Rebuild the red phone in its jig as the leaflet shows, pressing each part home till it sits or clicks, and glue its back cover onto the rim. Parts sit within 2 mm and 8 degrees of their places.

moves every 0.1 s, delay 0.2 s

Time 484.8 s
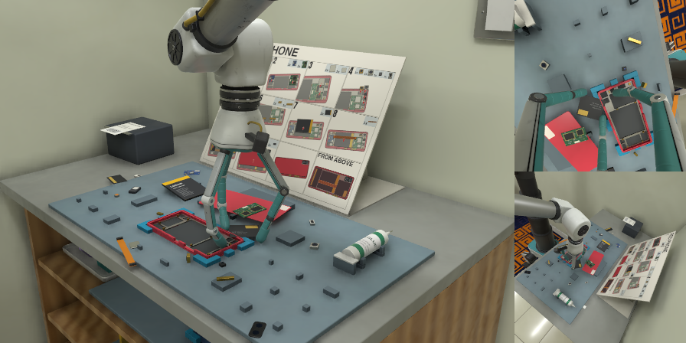C520 R494598437496600495401497512059t500464698i529517697m470523698e516478364

hold
hold
hold
hold
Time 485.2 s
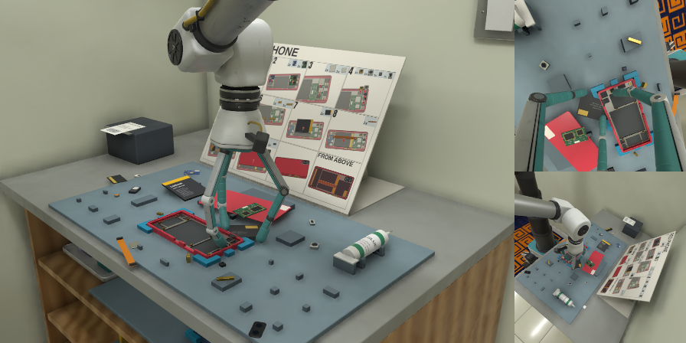C520 R494598437496600495401497512059t500464698i530517697m470523698e516478364

hold
hold
hold
hold
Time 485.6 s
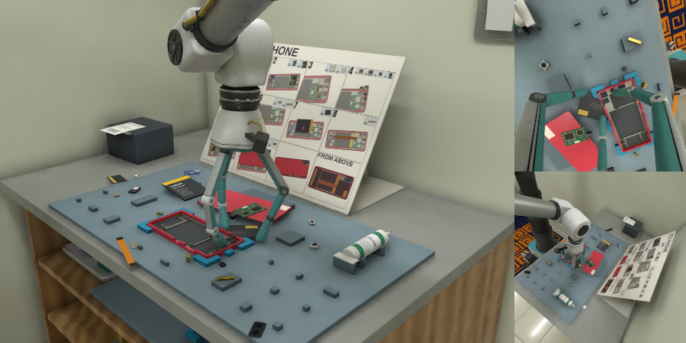C520 R494598437496600495401497512059t500464698i530517697m470523698e516478364

hold
hold
hold
hold
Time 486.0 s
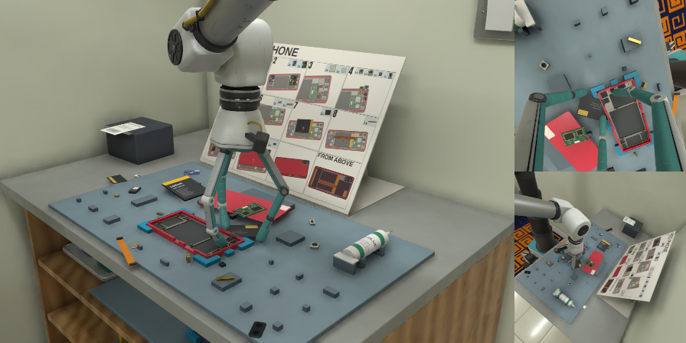C520 R494598437496600495401497512059t500464698i530517697m470523698e516478364

hold
hold
hold
hold
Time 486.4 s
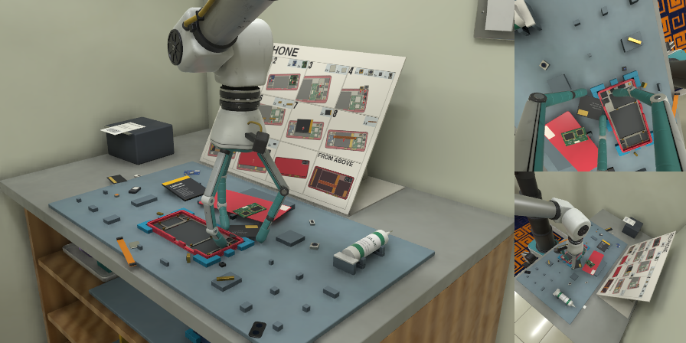C520 R494598437496600495401497512059t500464698i530517697m470523698e516478364

hold
hold
hold
hold
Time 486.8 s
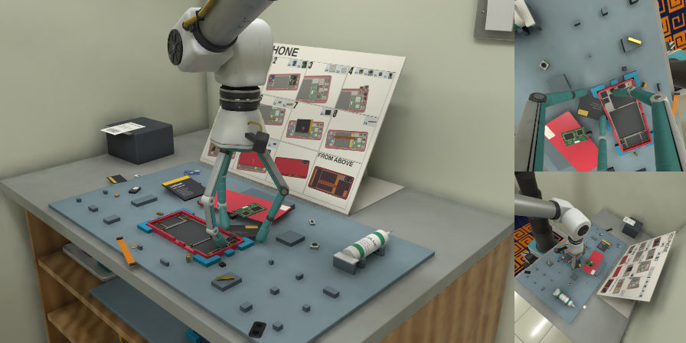C520 R494598437496600495401497512059t500464698i530517697m470523698e516478364

hold
hold
hold
hold
